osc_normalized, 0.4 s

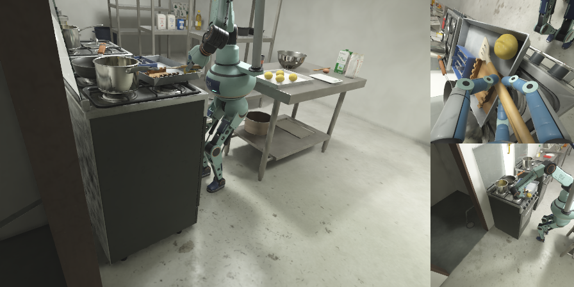R 384 244 1002, -2 -75 -66, 2 66 -75, 9, tips 0 -16 145, 5 4 145, -12 8 146. Base. Camera 1078 1317 1314, -56 -67 -49, -80 60 10

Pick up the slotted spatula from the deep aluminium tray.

[0.000, 0.000, 0.250, 0.001, -0.016, -0.001, 0.89, 0.000, 0.008, -0.008, -0.012, -0.006, -0.013, 0.016, -0.011, -0.013, 0.000, 0.000, 0.000]
